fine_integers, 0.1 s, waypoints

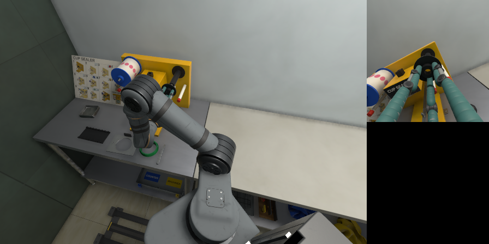R 618 -142 285, 70 -72 0, -69 -67 26, 33. Base. Head -31 48. Camera 8 128 806, 57 -34 -75, -51 -86 0
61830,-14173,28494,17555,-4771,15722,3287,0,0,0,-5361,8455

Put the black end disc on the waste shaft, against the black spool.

61999,-14314,28563,17581,-4774,15711,84,-29,-30,1,-5359,8456
